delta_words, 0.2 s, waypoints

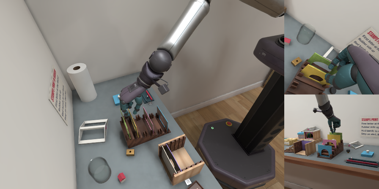R -76 465 394, -8 100 -3, -95 -9 -31, 5, tips 15 33 124, 15 61 125, 6 44 74, -10 40 66, -21 39 59. Base. Camera 628, -5 68 73, 100 7 0

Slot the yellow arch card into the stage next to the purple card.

R near 1 open 1t500500500i500500500m500500500l500500500 B500500500
